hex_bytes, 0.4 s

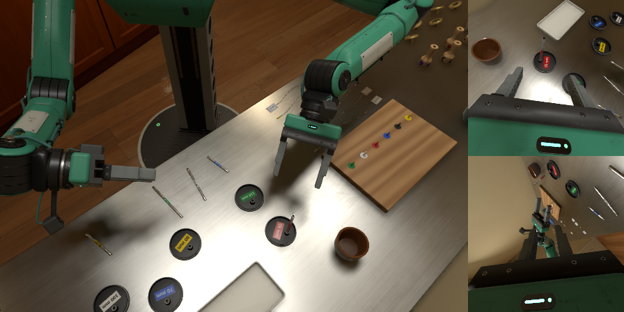R -155 506 292, 93 35 13, -37 84 39, 30. L 134 592 340, -26 64 -72, -94 0 33, 79. Camera 696, 0 83 55, 100 0 0

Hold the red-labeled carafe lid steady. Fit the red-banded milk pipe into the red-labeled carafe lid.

done
